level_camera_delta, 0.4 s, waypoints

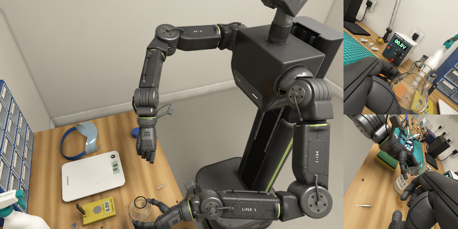R -61 656 510, 0 100 1, 2 1 -100, 11, tips 14 23 90, 14 57 92, 5 37 62, -8 34 55, -18 33 50. L -81 703 342, -86 26 44, 46 0 89, 63, tips 12 -3 105, 17 -78 106, 3 -78 105, -11 -75 102, -23 -75 91. Camera 798, 1 67 74, 100 -1 0

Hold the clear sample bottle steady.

R516596471499465500501t500499500i500500500m500500500r500500500l500500500 L500500500500500500485t501485500i500508501m500504500r500502500
